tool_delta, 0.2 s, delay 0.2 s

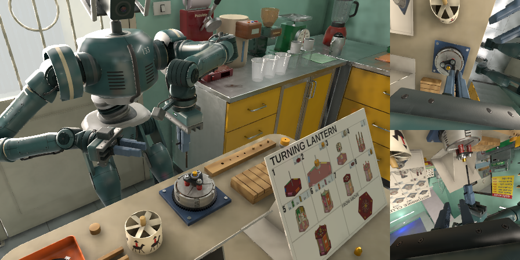R -146 444 648, 97 0 -25, 25 1 97, 22. L -27 446 667, 0 100 1, -58 -1 82, 5. Base. Camera 1456, 0 51 86, 100 -1 0

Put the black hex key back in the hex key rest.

R500500500500500500500 L503500484500500408495 B500500500
